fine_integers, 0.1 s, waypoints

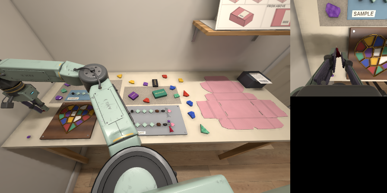R 645 460 843, 2 1 -100, -18 -98 -1, 14. Base. Head -11 49. Camera 233 -15 1290, 65 -13 -75, -20 -98 0
64460,46033,84316,-31224,2762,-239,1440,0,0,0,-1975,8467

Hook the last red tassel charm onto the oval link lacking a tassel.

63470,34182,84264,-31277,2783,-82,1309,13,-5,3,-1807,8427
